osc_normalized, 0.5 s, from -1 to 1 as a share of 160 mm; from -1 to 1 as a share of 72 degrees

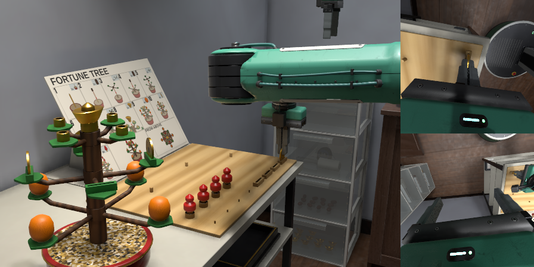R 410 -408 342, 0 0 -100, 0 100 0, 110. L 474 -149 46, -1 -4 -100, -100 8 0, 2. Base. Camera 184 998 431, 41 -87 -28, -91 -42 -1

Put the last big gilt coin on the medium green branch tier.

[0.000, 0.000, 0.000, 0.000, 0.000, 0.000, -1.00, -0.009, 0.387, 0.277, -0.001, -0.001, 0.160, 1.00, 0.000, 0.000, 0.000]
